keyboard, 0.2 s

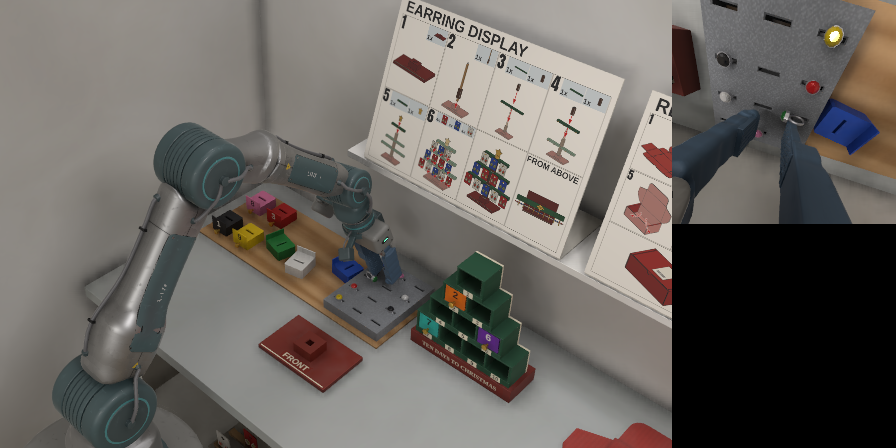R 85 1227 1403, 28 95 15, -70 9 71, 32. Base. Camera 1277, 0 62 78, 100 0 0

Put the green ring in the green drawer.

> r1 w1 i1 j1
